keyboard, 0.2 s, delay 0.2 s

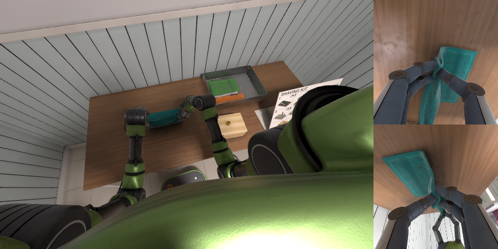R -42 718 407, -53 84 -13, 16 -5 -99, 0, tips 0 -5 141, 12 7 144, -12 6 145. L -241 730 353, -1 100 4, -30 -4 95, 0, tips 0 9 143, 12 -9 145, -12 -8 145. Base. Camera 860, 0 90 43, 100 0 0

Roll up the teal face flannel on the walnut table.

R> d5 f17 s17 k1 L> d5 f16 s16
